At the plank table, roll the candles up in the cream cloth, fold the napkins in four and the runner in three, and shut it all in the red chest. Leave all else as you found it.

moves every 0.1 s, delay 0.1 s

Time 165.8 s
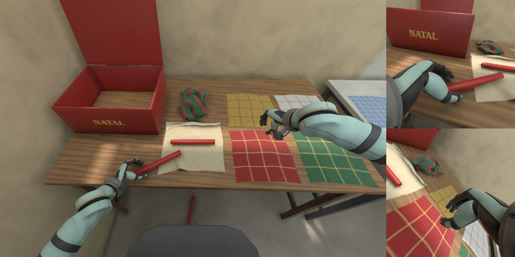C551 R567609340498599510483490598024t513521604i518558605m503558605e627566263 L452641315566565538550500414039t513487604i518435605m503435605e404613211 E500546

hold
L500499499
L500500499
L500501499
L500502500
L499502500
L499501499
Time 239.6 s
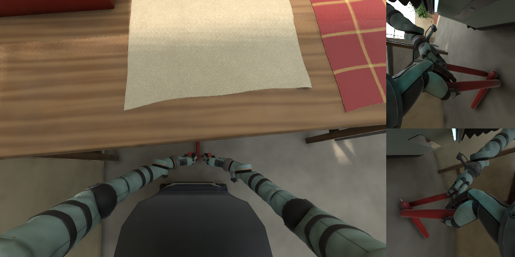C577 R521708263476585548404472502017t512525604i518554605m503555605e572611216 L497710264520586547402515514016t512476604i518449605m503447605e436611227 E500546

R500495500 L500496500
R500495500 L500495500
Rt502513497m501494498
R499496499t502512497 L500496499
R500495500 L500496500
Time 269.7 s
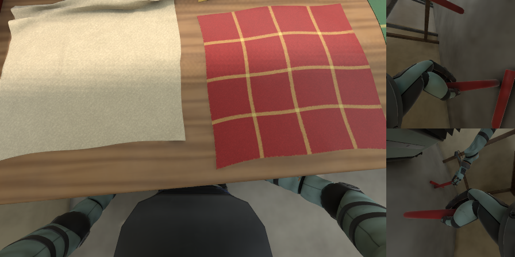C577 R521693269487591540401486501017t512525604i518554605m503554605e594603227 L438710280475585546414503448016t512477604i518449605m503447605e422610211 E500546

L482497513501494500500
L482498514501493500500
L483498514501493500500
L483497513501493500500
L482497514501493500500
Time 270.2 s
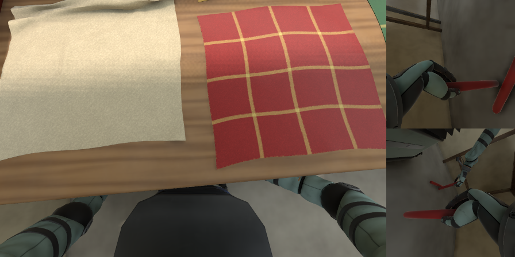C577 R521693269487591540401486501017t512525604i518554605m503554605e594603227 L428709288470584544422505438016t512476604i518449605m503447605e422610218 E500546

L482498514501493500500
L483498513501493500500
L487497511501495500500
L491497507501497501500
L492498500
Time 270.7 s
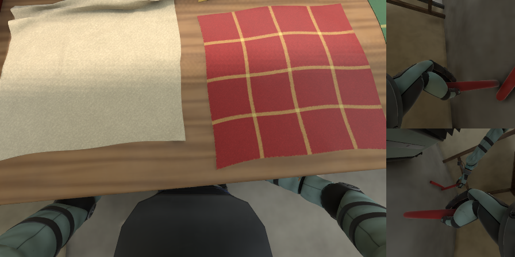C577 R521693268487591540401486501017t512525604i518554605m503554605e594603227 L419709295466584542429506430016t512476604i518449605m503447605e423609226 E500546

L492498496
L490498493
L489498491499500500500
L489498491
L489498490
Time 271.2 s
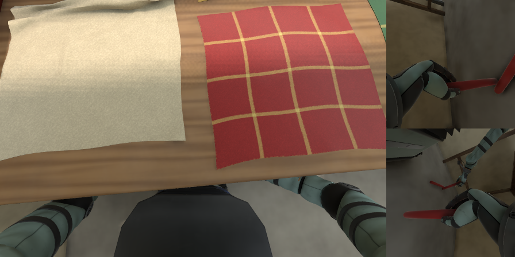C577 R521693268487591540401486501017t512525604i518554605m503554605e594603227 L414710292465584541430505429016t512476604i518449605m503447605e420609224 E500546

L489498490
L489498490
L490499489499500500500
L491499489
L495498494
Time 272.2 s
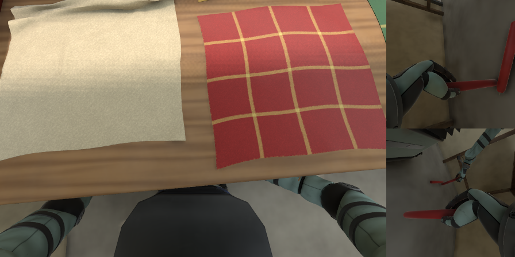C577 R521693268487591540401486501017t512525604i518554605m503554605e594603227 L406710284465584540430504429016t512476604i518449605m503447605e415608219 E500546

L492498487499500500500
L493498486
L495498487499500500500
L496498486
L497498485499500500500
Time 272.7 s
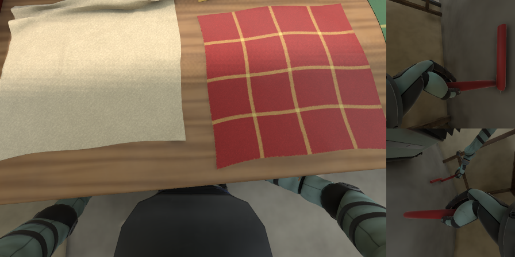C577 R521693269487591540401486501017t512525604i518554605m503554605e594603227 L402710277465585538430503429016t512476604i518449605m503447605e413607213 E500546

L497498485
L498498485499500501500
L499498485
L500498486499500500500
L500498486
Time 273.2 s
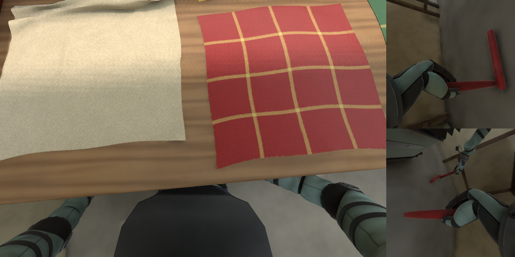C577 R521693269487591540401486501017t512525604i518554605m503554605e594603227 L401710268464586537430501429016t512476604i518449605m503447605e411606206 E500546

L500498485499500500500i500506498m501507498
L501498485
L502498485
L503498485
Rt499512497m501496499 L503498485
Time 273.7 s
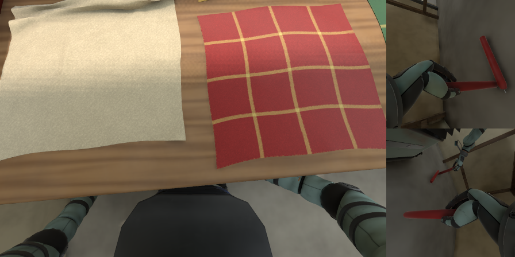C577 R521693269487591540401486501017t512525604i518554605m503554605e594603227 L401710260464586536430500429016t512476604i518449605m504447606e411605199 E500546

L503498486
L504498486
L505498486
L504499486
L503499489
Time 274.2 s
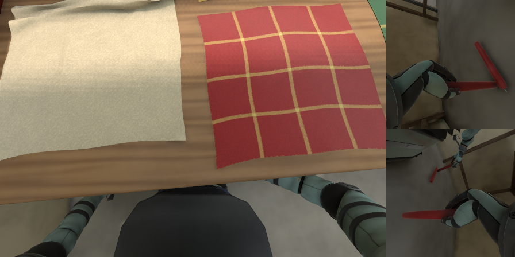C577 R521693269487591540401486501017t511525604i518554605m504555605e594603227 L403710252464586536430500429016t512476604i518449605m504447606e413605193 E500546

L503498492
Rt502512497 L502498496
hold
hold
hold
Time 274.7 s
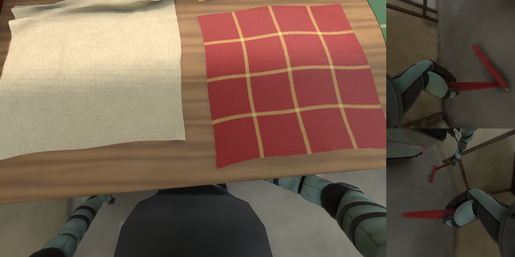C577 R521693269487591540401486501017t512525605i518554605m504555605e594603227 L404710250464586536430500429016t512476604i518449605m504446606e413604192 E500546

hold
L501498501
L503498503 B498501501
L504499504 B497503501
L504499504 B497504502
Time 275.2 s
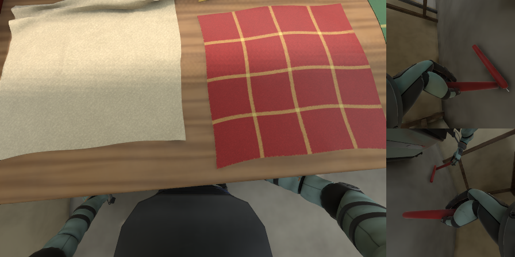C577 R521693268487591540401486501017t512525605i518554605m504555605e593603227 L405710250464586536430500429016t512476604i518449605m504446606e413605192 E500546

L505499505500501500500 B496504502
L507498507 B495505502
L507497508 B494506503
L508498509t501486495i499506498m500508496 B493506504
L509499509500501500500 B493507504
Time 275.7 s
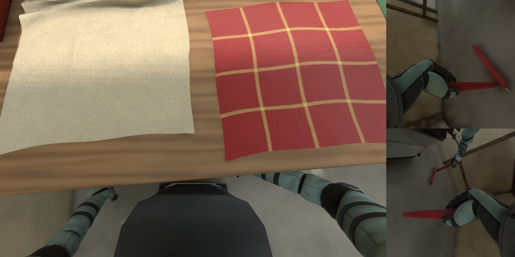C577 R521693269487591540401486501017t512525605i518554605m504555605e593603227 L408710254464586536429500430016t512476604i518449605m504446606e414605193 E500546

L510498510 B492508504
L511498511500501500500 B491508504
L512498512 B491508504
L513498512500501500500 B490509505
L513499512 B490510505
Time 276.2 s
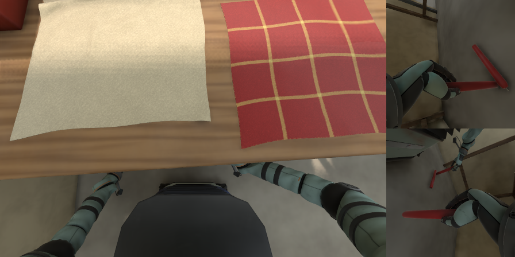C577 R521693269487591540401486501017t512525605i518554605m504555605e593603227 L414710261465586536428500431015t513476604i518449605m503447605e416607195 E500546

L513498513500501499500 B490511505
L514498514500502499500 B489511505
Rt502512497m500495498 L515499514 B488511506
L515498515500501500500 B488511506
L515498515 B488511506
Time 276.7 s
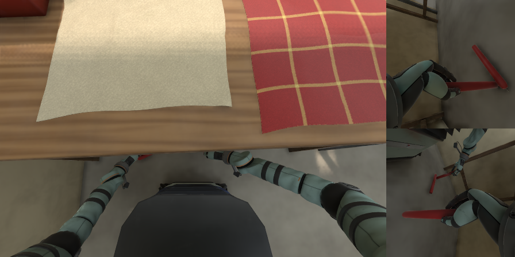C577 R521693269487591540401486501017t512525605i518554605m503555605e593603227 L422710268466587537426500432015t513476604i518449605m503447605e418608200 E500546

L516498515500501500500 B488511506
L516498514500502500500 B488511506
L516498514 B488511506
L516498514500501500500 B489512506
L516498515 B489512506
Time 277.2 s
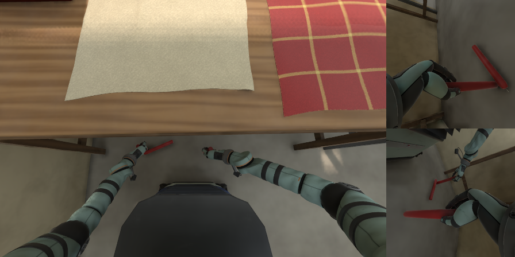C577 R521693269487591540401486501017t513525605i518554605m503555605e593603227 L431710276467587538425500434015t513476604i518449605m503447605e422610206 E500546

L515499514500501500500 B488511505
L515498513 B488511505
L515497512500501500500 B489510506
L514498513500502500500 B490510506
L514498512 B490510505
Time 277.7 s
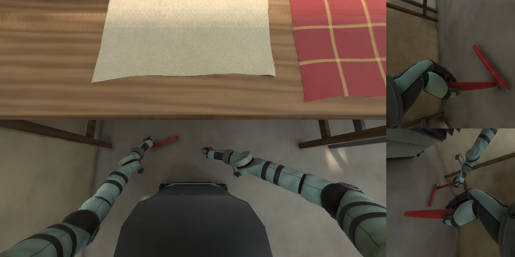C577 R521693269487591540401486501017t513525605i518554605m503555605e593603227 L440710284468587538423500436015t513476604i518449605m503447605e427611212 E500546

L513498511 B490509504
L512498510500501500500 B491509504
L512498510 B492508504
L511498509500501500500 B492507504
L510498508 B492507504
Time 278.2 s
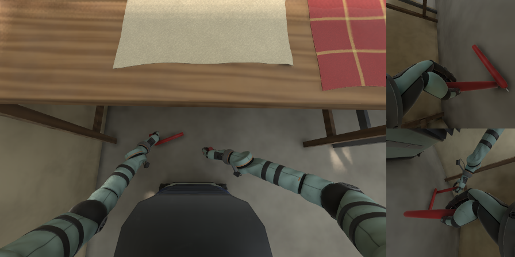C577 R521693269487591540401486501017t513525605i518554605m503555605e593603227 L447710290468587539422500437015t513476604i518449605m503447605e431612218 E500546

L509498507 B493507503
L508498506 B495506503
L507498506500501500500 B495505503
L506498505 B496504502
L504497503 B497503501
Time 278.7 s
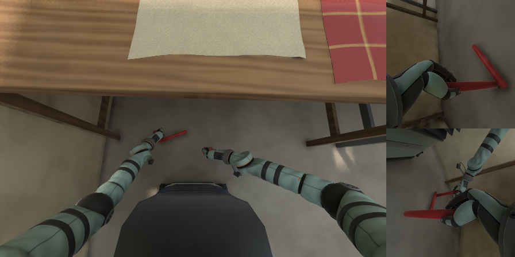C577 R521693268487591540401486501017t513525605i518554605m503555605e594603227 L451710294469586539421500438015t513476604i518449605m503447605e435612222 E500546

L503498502 B497502501
L502498501
L501497501
hold
hold
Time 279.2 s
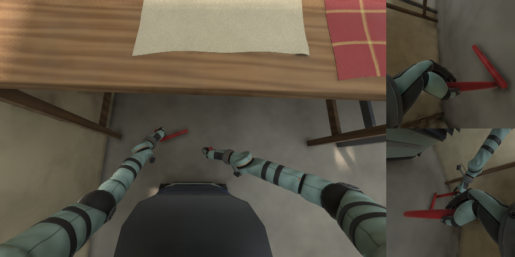C577 R521693269487591540401486501017t513525605i518554605m503555605e594603227 L452710295469586539421500438015t513476604i518449605m503447605e436612223 E500546

hold
L503498496
L506498493500501500500
L507497491500503500500
L508497488500503500500
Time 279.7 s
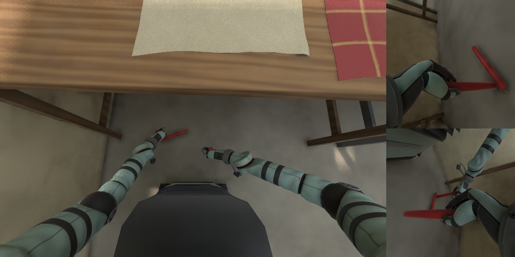C577 R521693268487591540401486501017t513525605i518554605m503555605e594603227 L454710293469586540420499439015t513476604i518449605m503447605e436612221 E500546

L508498487500503499500
L508499487500504499500
L508498488501504500500
L508498487500504500500
L508498488500506500500
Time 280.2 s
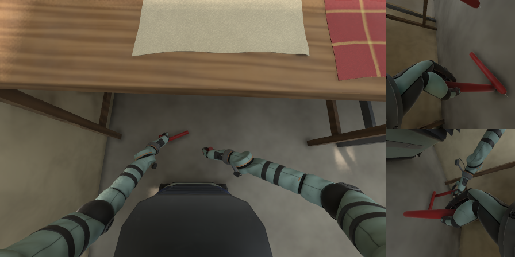C577 R521693268487591540401486501017t513525605i518554605m503555605e594603227 L459710286472586542417500445015t513476604i518449605m503447605e435612215 E500546

L508499488500507500500t499486496m501507498
L509499488500507500500
L509498488500507500500
L509498488500507500500
L509498489500508499500
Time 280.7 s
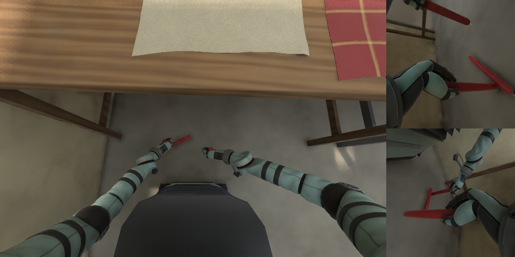C577 R521693269487591540401486501017t513525605i518554605m503555605e594603227 L464710280477586545410499456015t512476604i518449605m503446606e432612212 E500546

L509498489500508499500
L510499490500507500500
L511499490500507500500
L510498490500507500500
Rt500512496m501495498 L510498491500507500500
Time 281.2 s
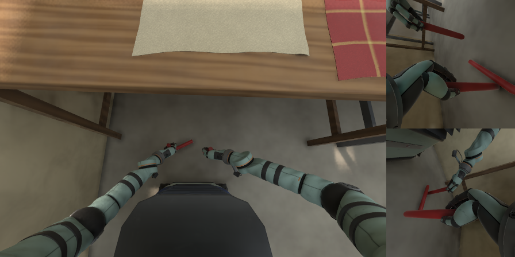C577 R521693269487591540401486501017t513525605i518554605m503555605e594603227 L470710274484586548405500470015t512476604i518449605m504446606e429612212 E500546

L511499492500507499500
L511499492500507499500
L511498492500508500500t501487496m500509496
L512498493500508500500
L512498493500507500500
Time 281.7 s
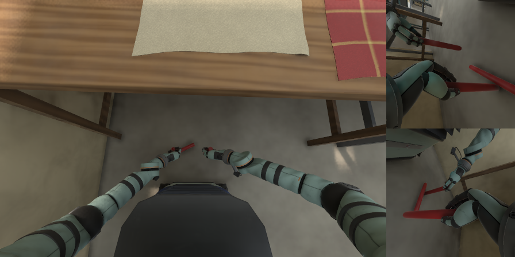C577 R521693269487591540401486501017t512525604i518554605m504555605e594603227 L476710270492586550401500483015t512476604i518449605m503446606e428612214 E500546

L512498493500507500500
L513498494500506500500
L513499494500506500500
L514499495499506499500
L514498495499505499500
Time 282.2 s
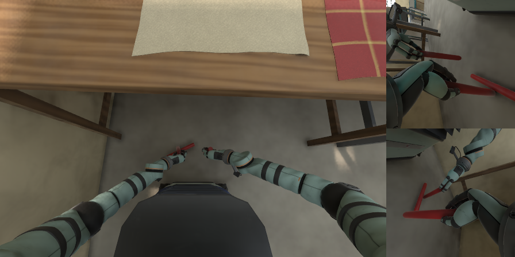C577 R521693269487591540401486501017t512525604i518554605m504555605e594603227 L483710266498586551400500496015t512476604i518450605m503446606e429612217 E500546

L514498496500504500500
L514498497500503500500
L514498497500503500500
L511498498
L507498498500502500500
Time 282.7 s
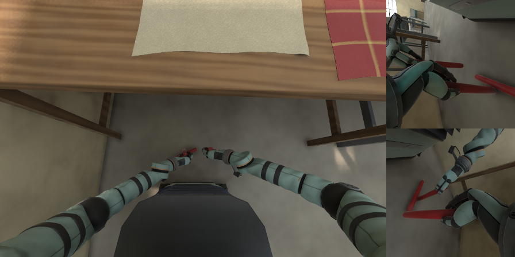C577 R521693269487591540401486501017t512525604i518554605m504555605e594603227 L491710264501586550400500502015t512476604i518450605m503447606e433612219 E500546

L504498499
hold
hold
hold
hold
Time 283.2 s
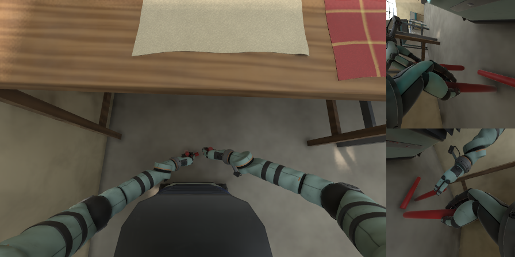C577 R521693269487591540401486501017t512525604i518554605m504555605e594603227 L493710264502586550400500504015t512476604i518450605m503447606e433612219 E500546

hold
L499499499
hold
hold
hold
